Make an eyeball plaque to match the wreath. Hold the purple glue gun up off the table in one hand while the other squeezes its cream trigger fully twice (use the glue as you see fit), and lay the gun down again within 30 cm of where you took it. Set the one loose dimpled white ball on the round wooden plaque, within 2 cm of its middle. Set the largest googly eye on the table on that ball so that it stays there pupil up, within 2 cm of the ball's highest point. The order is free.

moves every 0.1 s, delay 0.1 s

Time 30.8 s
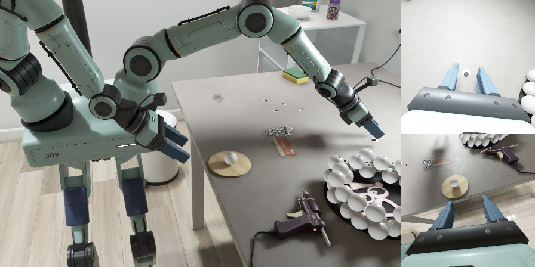C532 R493632445577564507510499400064e411530441 L639648493574567496495500400044e538561494

hold
L500499500500500500500
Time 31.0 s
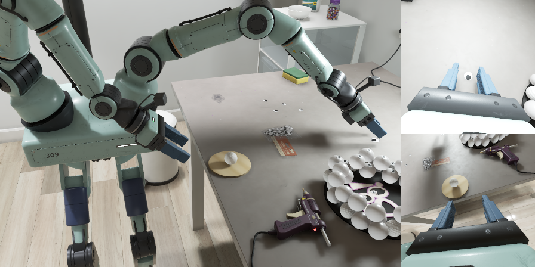C532 R493632445577564507510499400064e411530441 L641648494574567497496500400044e539562495

hold
hold
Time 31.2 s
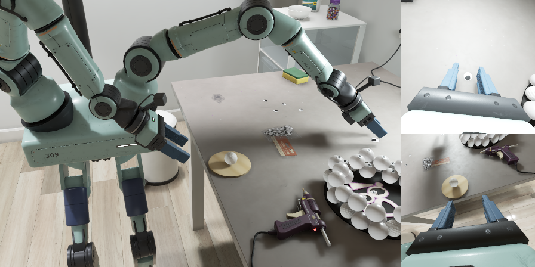C532 R493632445577564507510499400064e411530441 L641648494574567497496500400044e539562495

hold
L499506498
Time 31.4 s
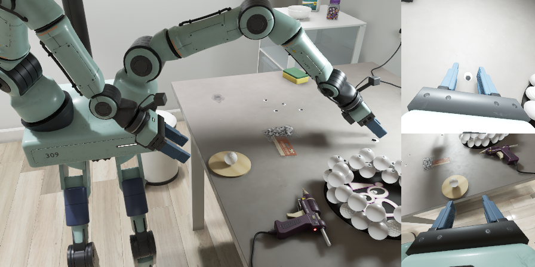C532 R493632445577564507510499400064e411530441 L641648494574567497496500400044e539562495

L499511496
L500515495
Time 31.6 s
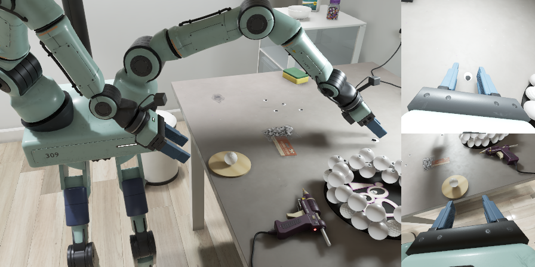C532 R493632445577564507510499400064e411530441 L641648494574567497496500400044e539562495

L501513497
L501509498
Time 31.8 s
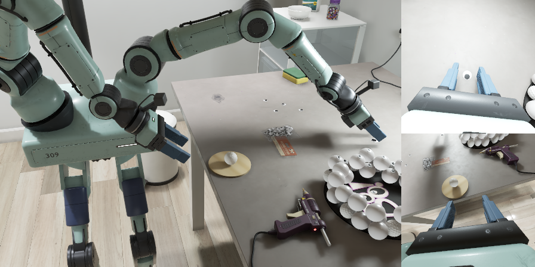C532 R493632445577564507510499400064e411530441 L640651493574567497496500400044e539564493

L501506500
hold
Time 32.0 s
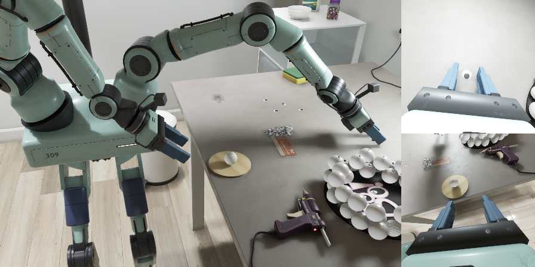C532 R493632445577564507510499400064e411530441 L641653493574567497496500400044e540565492

hold
hold
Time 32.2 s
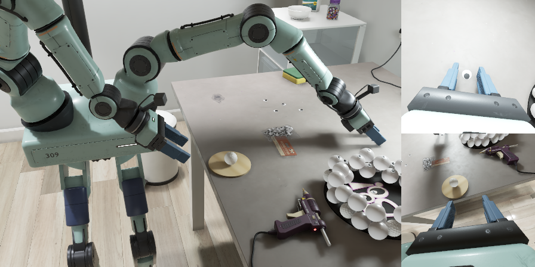C532 R493632445577564507510499400064e411530441 L641654493574567497496500400044e540566492

L500500500500500500474
hold
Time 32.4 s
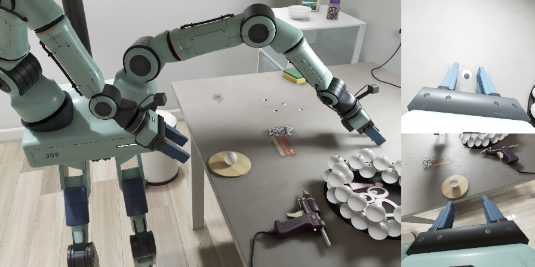C532 R493632445577564507510499400064e411530441 L641654493574567497496500400044e540566492

hold
hold
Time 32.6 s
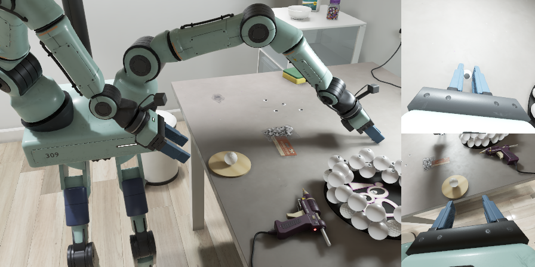C532 R493632445577564507510499400064e411530441 L641654493574567497496500400023e540566492

L498494499500501500500
L496481499500502500494
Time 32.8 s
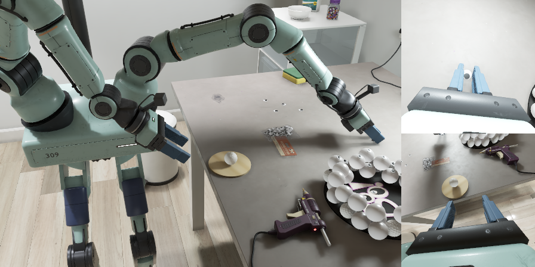C532 R493632445577564507510499400064e411530441 L641654493574567497496500400023e540566492

L486474496500507500500
L470477490500514500500
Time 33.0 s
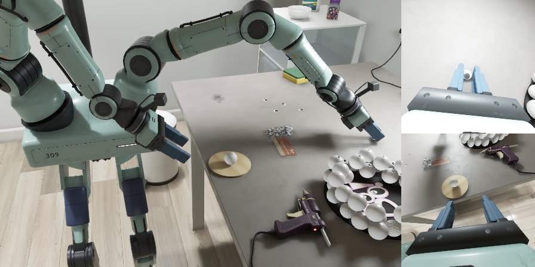C532 R493632445577564507510499400064e411530441 L640650493574567496494500400023e539564493

L456485485500520500500
L450491482500523500500
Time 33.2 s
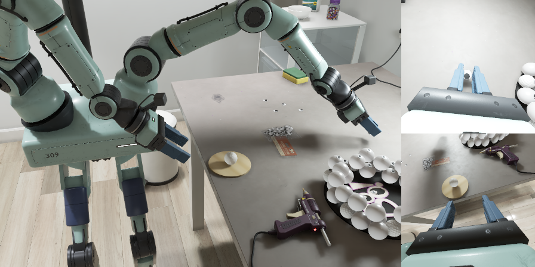C532 R493632445577564507510499400064e411530441 L634646491574567489485500401023e537557495

L448494483500523501500
L448495482500523501500
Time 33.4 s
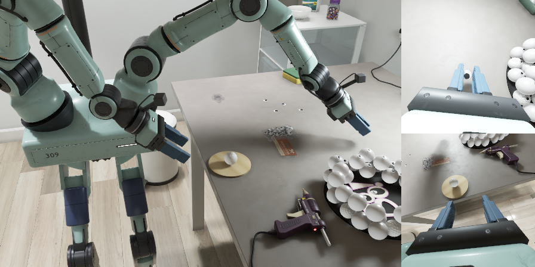C532 R493632445577564507510499400064e411530441 L625644488572567479471500404023e533551497

L448495483500523501500
L447495482500524501500
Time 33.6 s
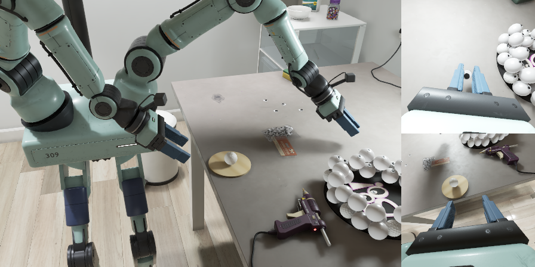C532 R493632445577564507510499400064e411530441 L616643485568567469458500409023e530546498

L447496483500524501500
L447496484500524501500
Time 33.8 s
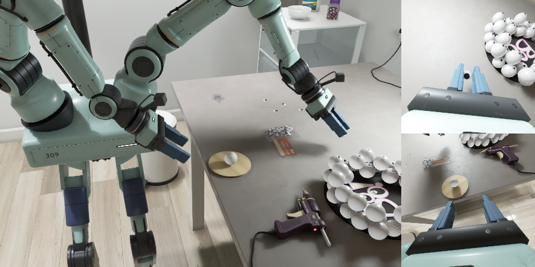C532 R493632445577564507510499400064e411530441 L606642481562567460445501416023e528542499

L447495484500523500500
L447495484500523500500
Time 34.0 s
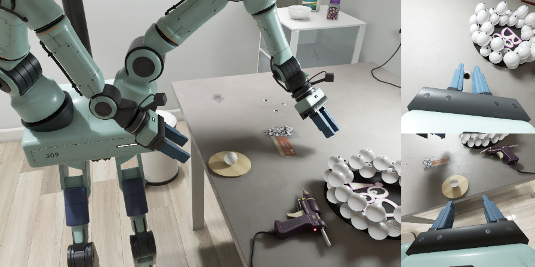C532 R493632445577564507510499400064e411530441 L597641479556567451434500425023e525539500

L447495484499523500500
L446495485500524501500
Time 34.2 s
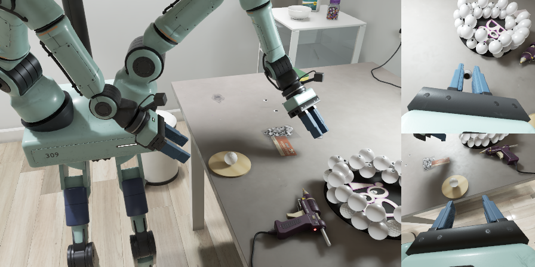C532 R493632445577564507510499400064e411530441 L587640476549567444424501435023e523536500

L446495485500524501500
L446494485500524501500
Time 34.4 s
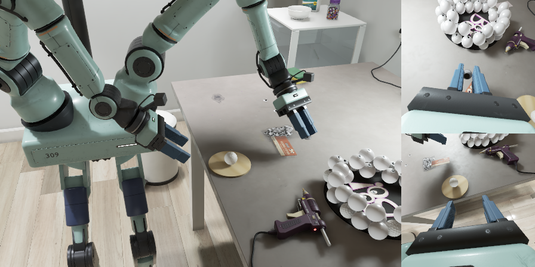C532 R493632445577564507510499400064e411530441 L578639473540567438415500447023e520534501

L446495486500523500500
L446494486500523500500
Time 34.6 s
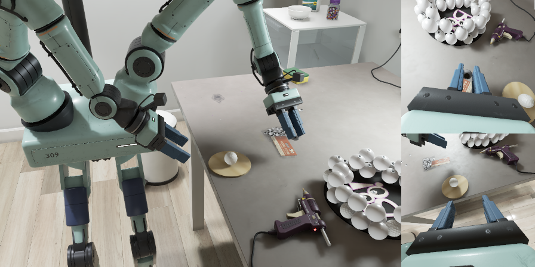C532 R493632445577564507510499400064e411530441 L568638470530567433409500459023e518532501

L446495486500523501500
L446494486500524501500
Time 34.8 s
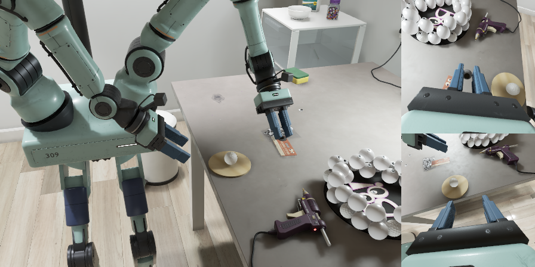C532 R493632445577564507510499400064e411530441 L558637468521567429404501472023e516530500

L446495487500524501500
L446495488500524500500
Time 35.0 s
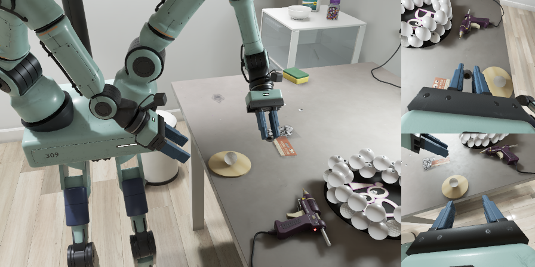C532 R493632445577564507510499400064e411530441 L548636465510567427401500487023e514528500

L446495488500523500500
L446496488500523500500
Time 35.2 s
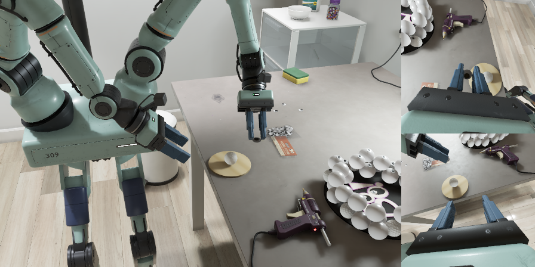C532 R493632445577564507510499400064e411530441 L539635463499567426400500502023e511527499

L454503490500520501500
L468514493500514501500
